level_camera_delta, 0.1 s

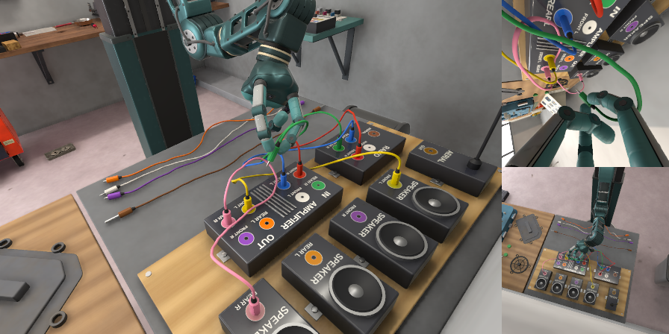R 15 265 393, -2 54 -84, 58 -68 -45, 19, tips 0 30 106, 11 6 151, -10 6 151. Base. Camera 436, -5 61 79, 100 8 0

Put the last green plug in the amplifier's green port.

R541515514502517479485t500500500i486492492m513493492 B500500500
